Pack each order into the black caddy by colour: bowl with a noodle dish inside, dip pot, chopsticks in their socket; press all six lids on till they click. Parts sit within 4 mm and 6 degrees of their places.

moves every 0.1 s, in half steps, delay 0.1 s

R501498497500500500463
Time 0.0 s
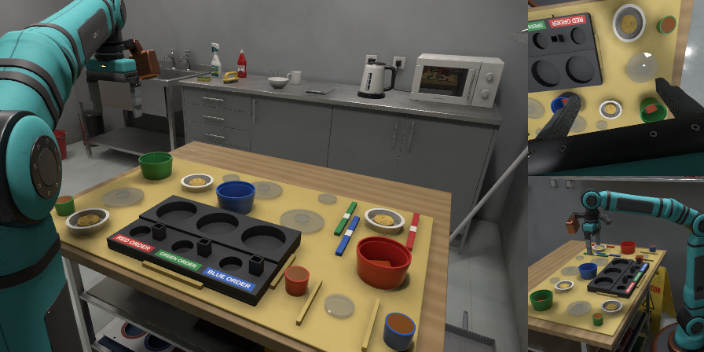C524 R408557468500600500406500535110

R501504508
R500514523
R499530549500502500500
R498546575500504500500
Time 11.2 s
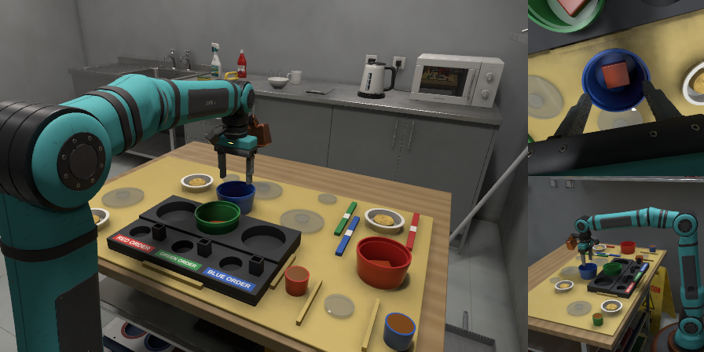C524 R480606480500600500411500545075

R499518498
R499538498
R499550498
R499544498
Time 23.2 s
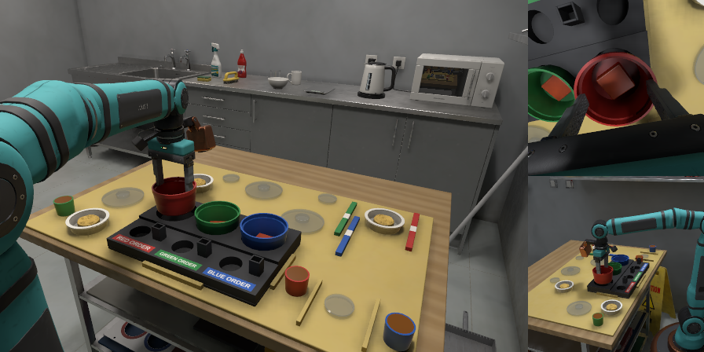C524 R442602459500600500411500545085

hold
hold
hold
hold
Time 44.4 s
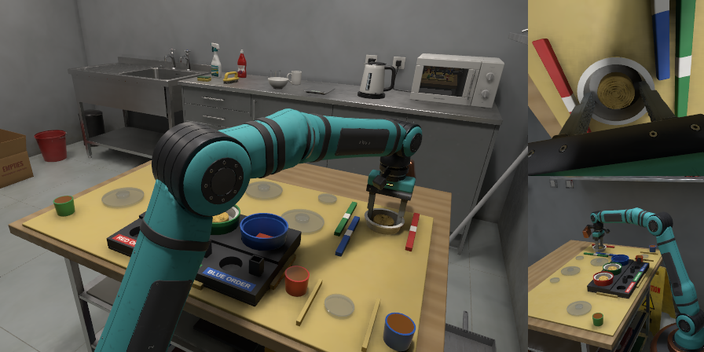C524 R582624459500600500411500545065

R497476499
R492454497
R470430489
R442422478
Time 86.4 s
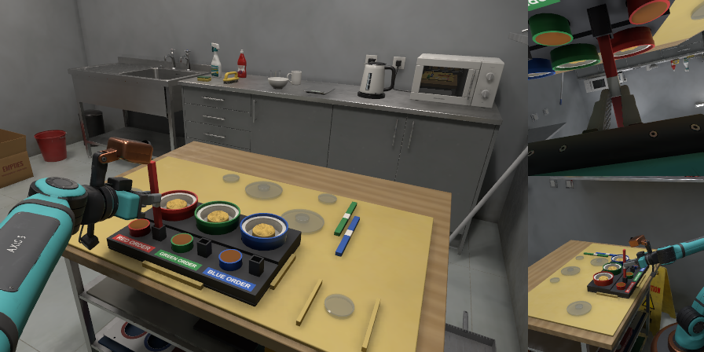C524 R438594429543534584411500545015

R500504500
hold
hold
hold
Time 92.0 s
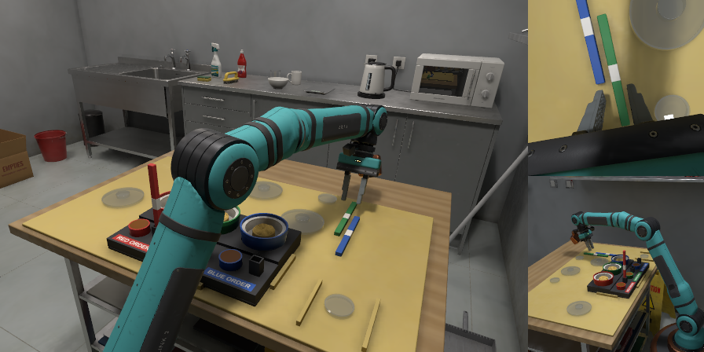C524 R562618474484594469411500545032

hold
hold
R497496499
hold
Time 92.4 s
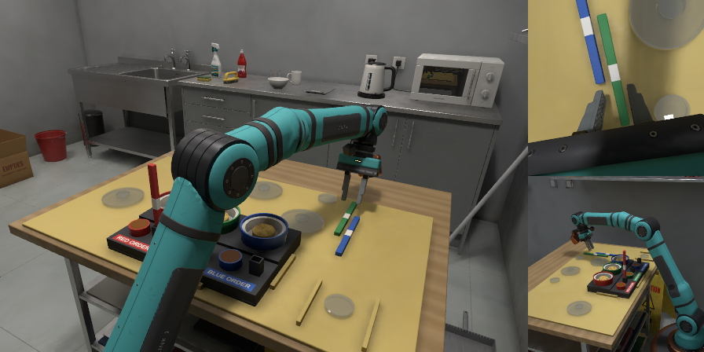C524 R562618474484594469411500545032

hold
R497510497500500500497
R497524499500500500496
R497536499500500500497
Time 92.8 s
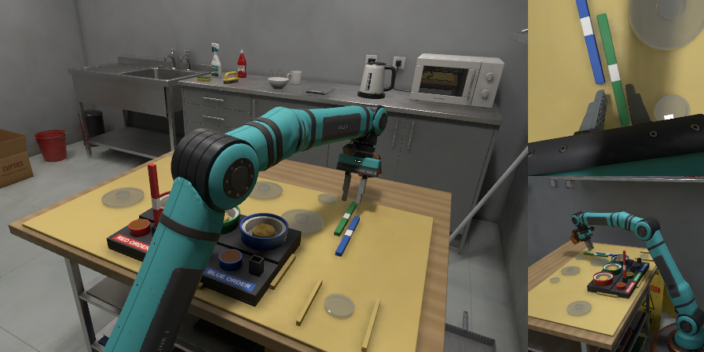C524 R562619474484594469411500545028

R497540499
R497534499500500500497
R497526499
R497516499
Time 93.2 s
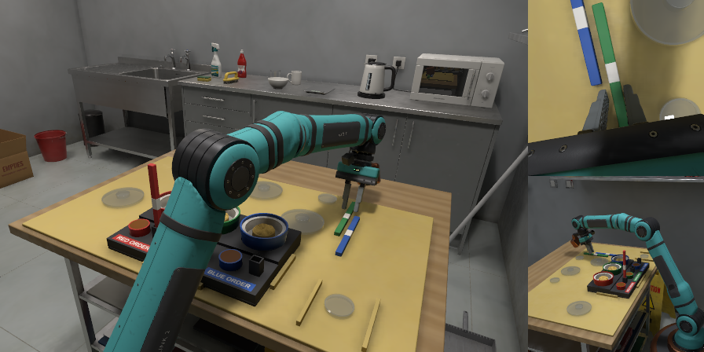C524 R562625474484594469411500545023

hold
hold
R497496499502500499497
hold
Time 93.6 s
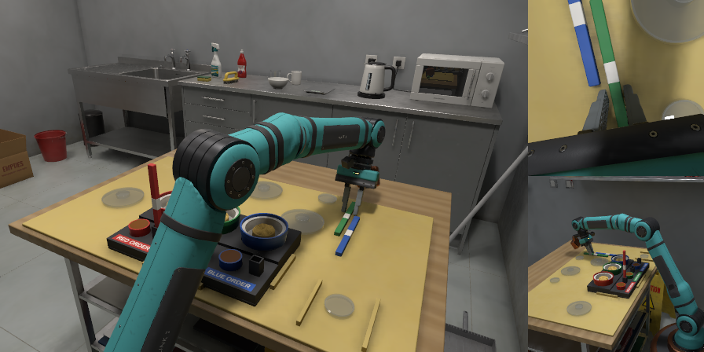C524 R562627474484594469411500545020

R497496499502500499497
hold
R497498499500500500497
hold
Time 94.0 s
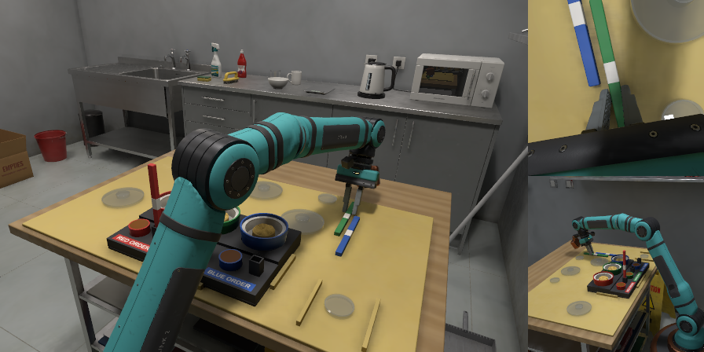C524 R562627474484594470411500545015

hold
hold
R497476499501500497500
R498450501505500496500
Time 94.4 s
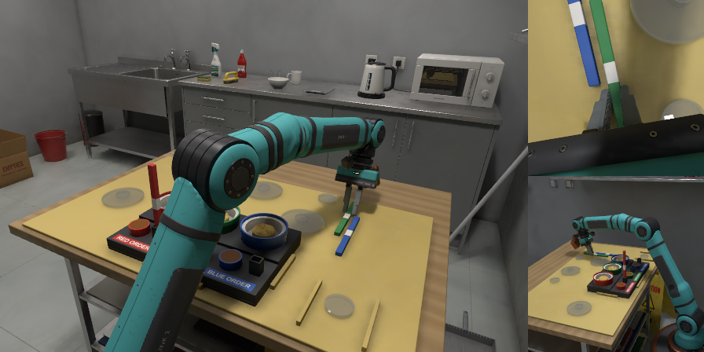C524 R562627474484594470411500545015

R499414503514500492500
R500388504523500489500
R499370503531500485500
R494362500534500482500
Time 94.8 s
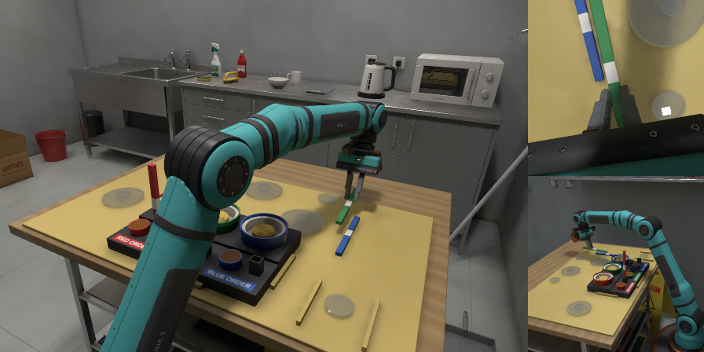C524 R562617474487596475411500545015

R479366492537500480500
R461376480540500478500
R437392465543500478500
R418412451543500479500
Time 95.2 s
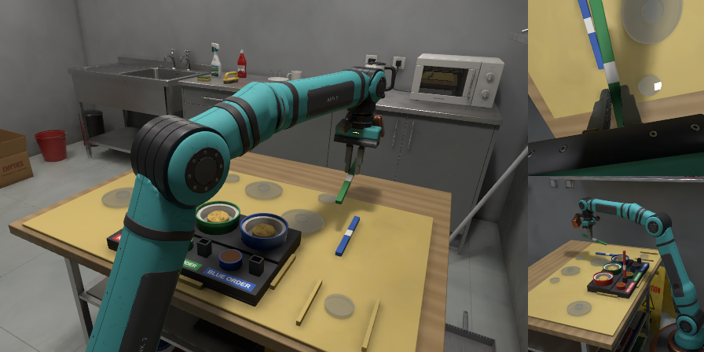C524 R559593473499600498411500545015

R405438441539500480500
R394458434538500482500
R389470429536500482500
R386476428534500483500
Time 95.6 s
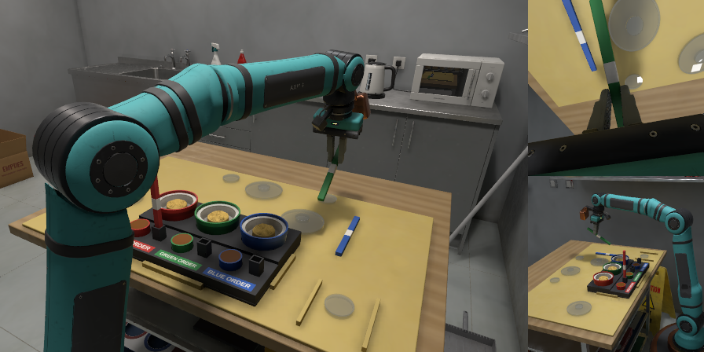C524 R544583464511597521411500545015

R385478427534500482500
R386478428534500483500
R387478428534500483500
R386476427535500484500
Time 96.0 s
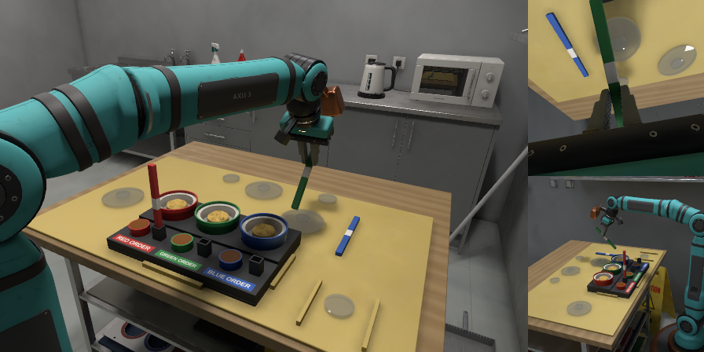C524 R525580452520590539411500545015

R387476428533500484500
R386476426533500484500
R388476426533500484500
R388476427532500483500
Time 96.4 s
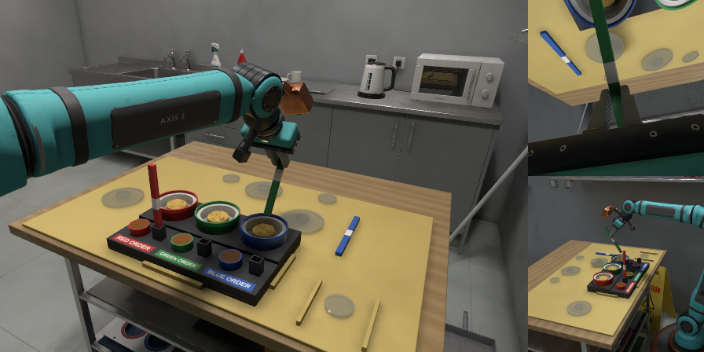C524 R509577442527580553411500545015

R387476425535500483500
R388476426533500484500
R387478424531500485500
R388482424530500486500
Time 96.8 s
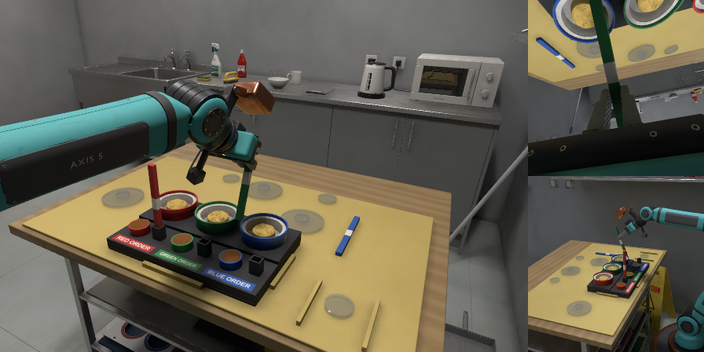C524 R489573429535564569411500546015

R391496427533500483500
R400508433535500483500
R425526451535500483500
R452534470531498486500
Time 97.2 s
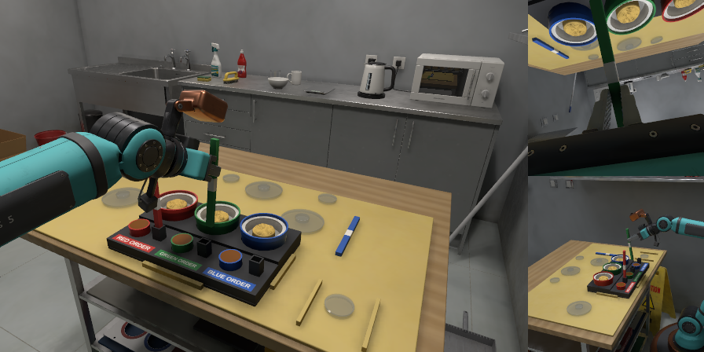C524 R471572417541546579411500546015

R478530488520498490500
hold
hold
hold
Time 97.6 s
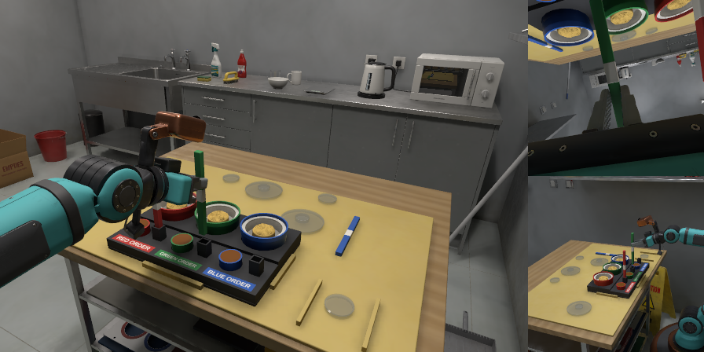C524 R467576414543534584411500545015

R500500503
hold
hold
hold
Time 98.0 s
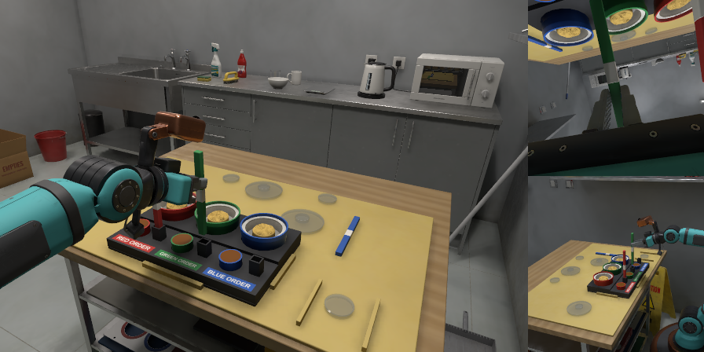C524 R467576414543534584411500545015

R503514500
R504528502
R504536502
R501534501
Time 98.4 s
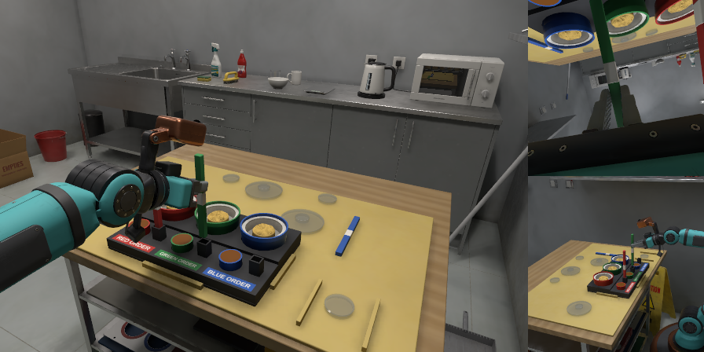C524 R467579414543534584411500545015

R501538501
R500544500
R501546501
R501540501
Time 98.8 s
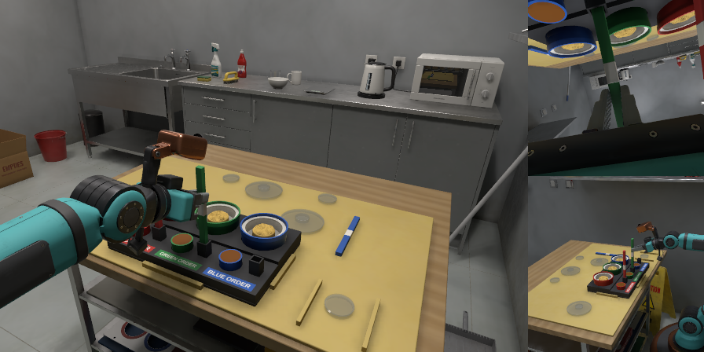C524 R467585414543534584411500545015

R501526501
hold
R500504500
hold
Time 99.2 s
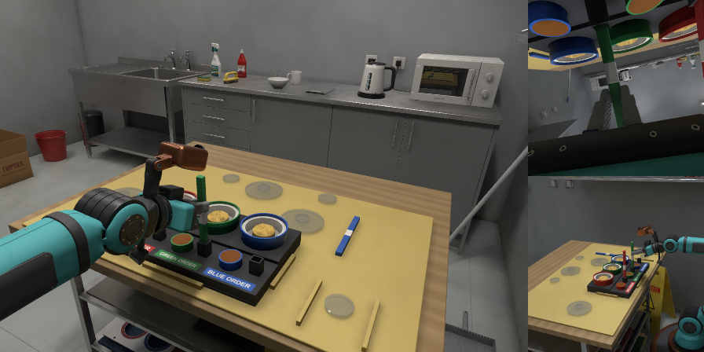C524 R467590414543534584411500545015

hold
hold
hold
R501500501
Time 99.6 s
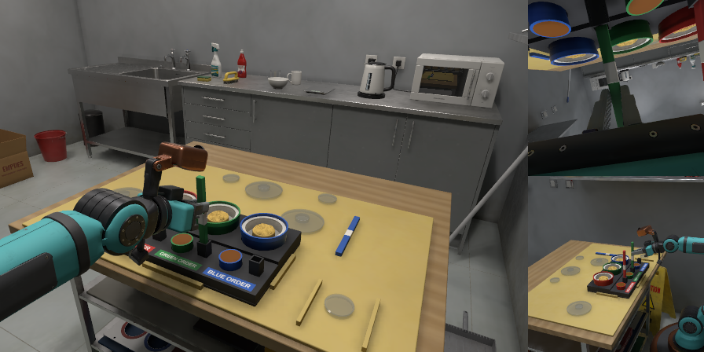C524 R467590414543534584411500545015

R504502504
hold
hold
hold
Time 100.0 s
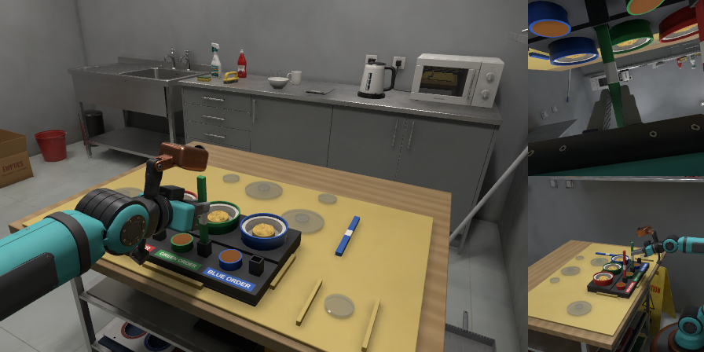C524 R467590415543534584411500545015

R501500501500500500520
hold
hold
hold
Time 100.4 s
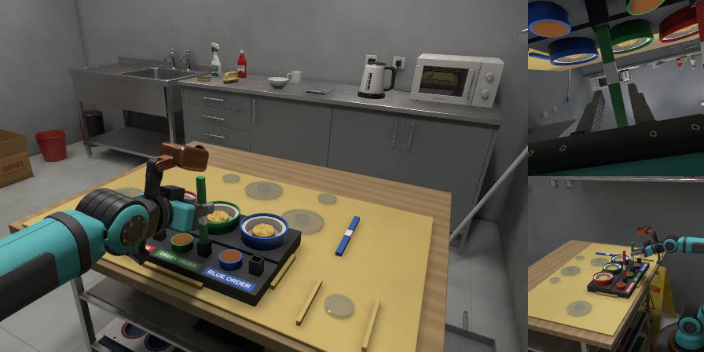C524 R468590415543534584411500545035

hold
hold
hold
hold
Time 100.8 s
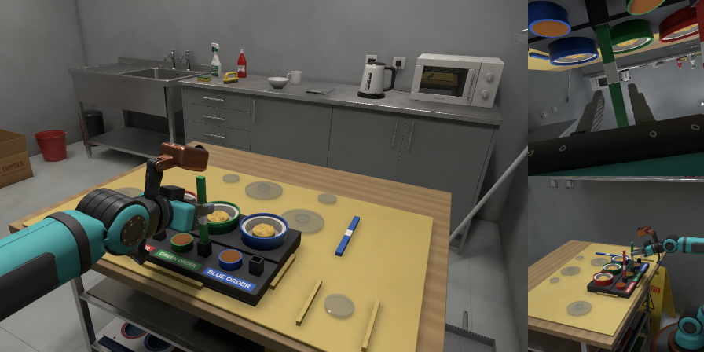C524 R468590415543534584411500545035

hold
hold
hold
hold
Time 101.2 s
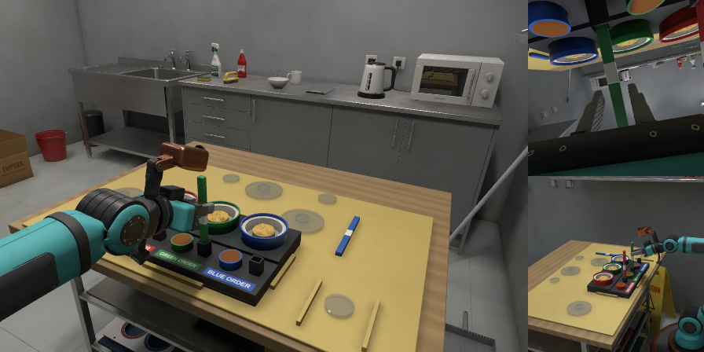C524 R468590415543534584411500545035

hold
hold
hold
hold
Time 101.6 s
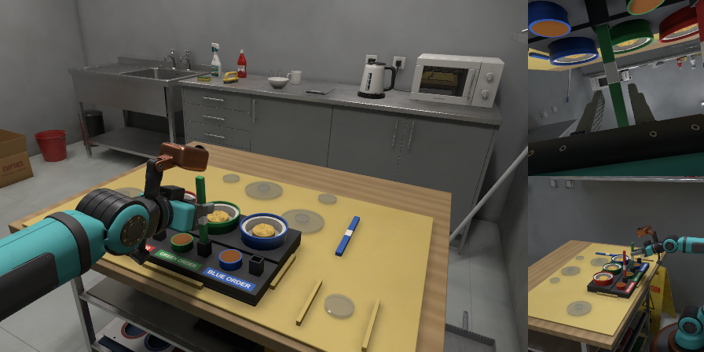C524 R468590415543534584411500545035

hold
hold
hold
R492492483
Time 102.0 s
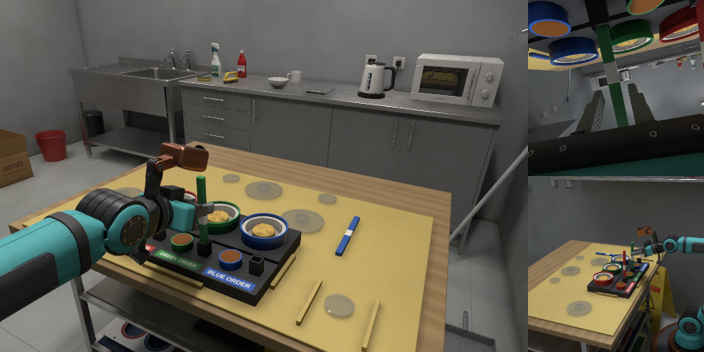C524 R468590415543534584411500545035

R485482468
R482472462499500501500
R484462471494500503500
R492444485485500508500
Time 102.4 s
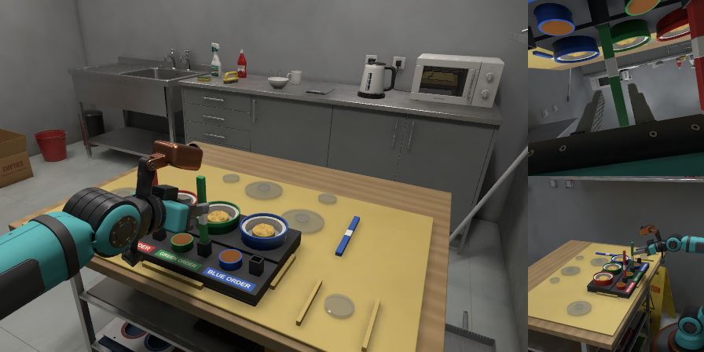C524 R465587410543534584411500545035

R499420496477500510500
R511404503467500517500
R525400510461500519496
R544420520456500523500
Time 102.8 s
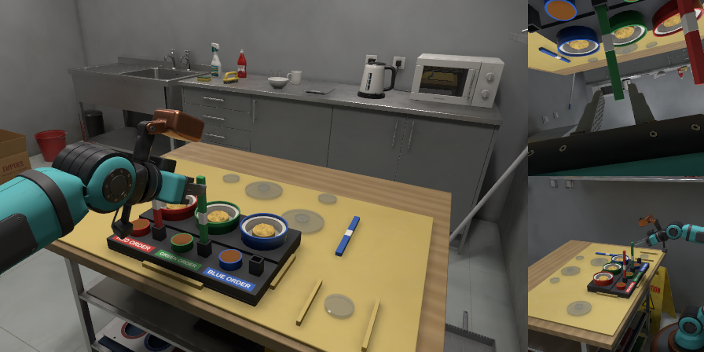C524 R465575409540548578411500545033

R563450530456500522500
R586490542456500522500
R603524549457500523500
R614548555458502521500
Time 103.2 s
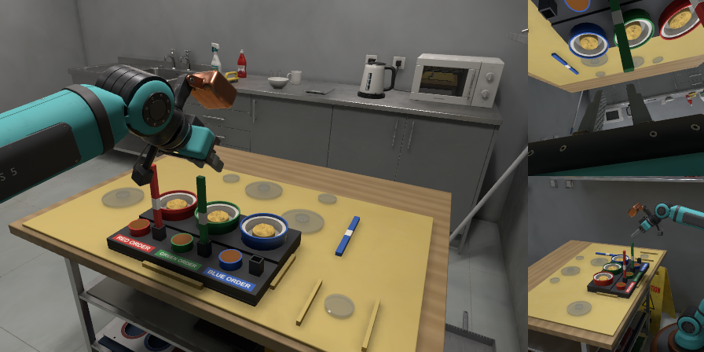C524 R475567414532570564411500545031

R617562556460502521500
R617566554462500519500
R617568553463500520500
R615566553464500519500
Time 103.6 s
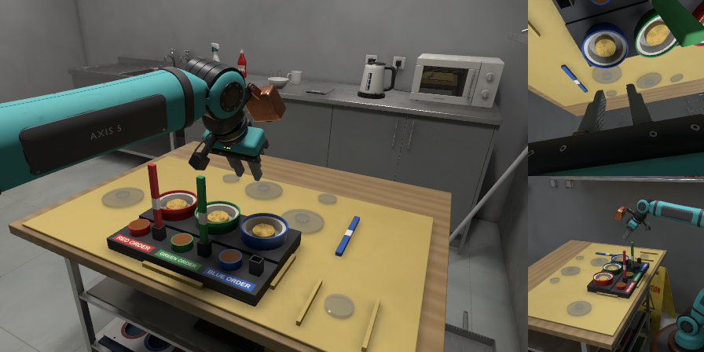C524 R494577423523586546411500545031

R614566552464500518500
R614564551463500517500
R612564551462500518500
R612562550462500519500
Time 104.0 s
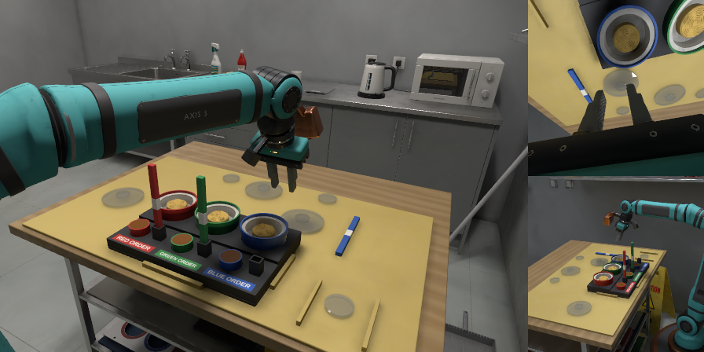C524 R513588432513596527411500545031

R611562552462500518500
R613562550462500518500
R613560551462500519500
R612560551466500516500
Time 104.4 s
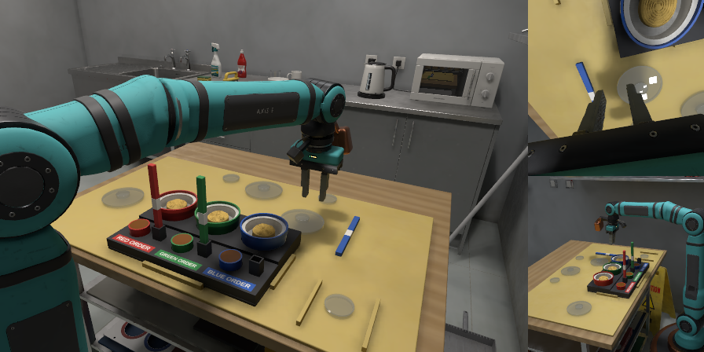C524 R529597439504600508411500545031

R612562550468500517500
R605566550470500515500
R598568546468500516500
R576566535466500516500
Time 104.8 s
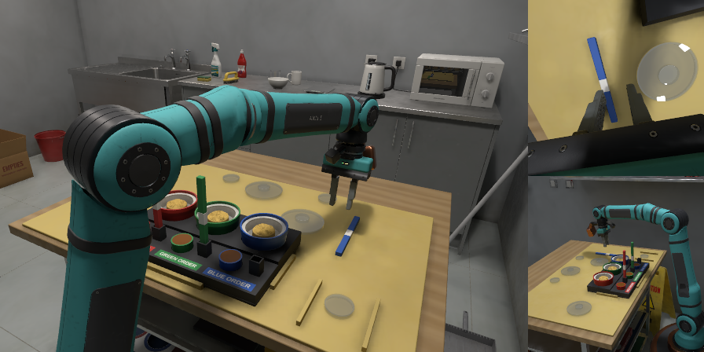C524 R550609449492599487411499545031

R551556521467500515500
R524536509476500510500
R507516501
hold
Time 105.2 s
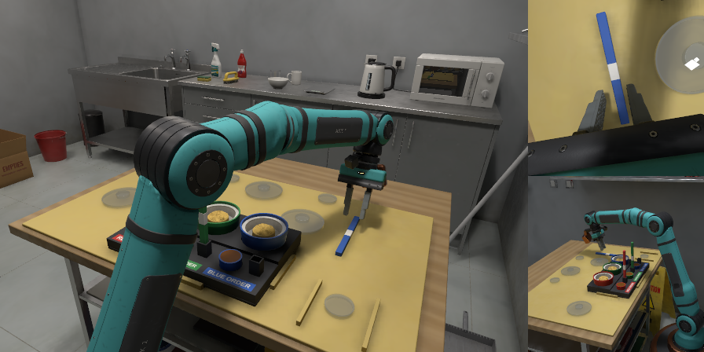C524 R559618453485594470411500545031

hold
hold
hold
hold
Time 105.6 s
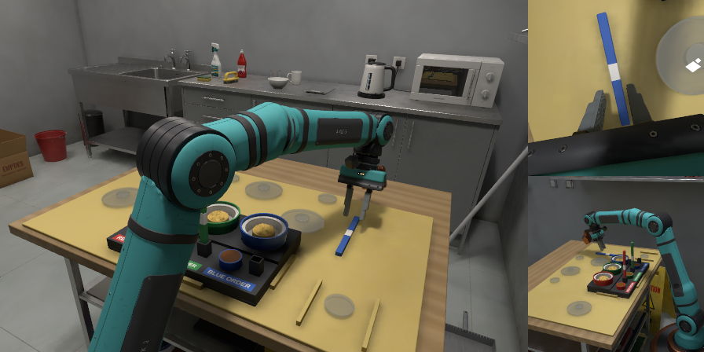C524 R559618453484594469411500545031

hold
R495496498
hold
hold
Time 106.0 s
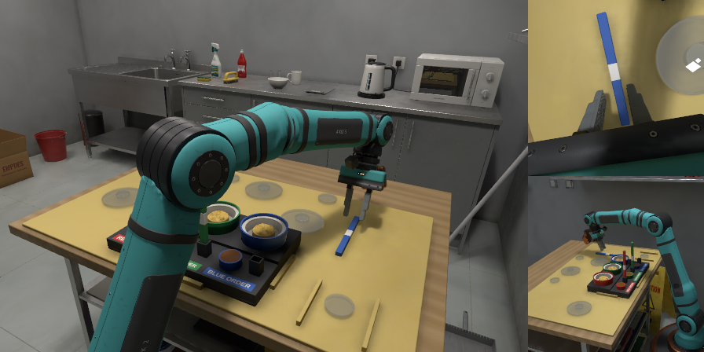C524 R559618452484594469411500545031

R497496497
hold
hold
R497510499500500500497
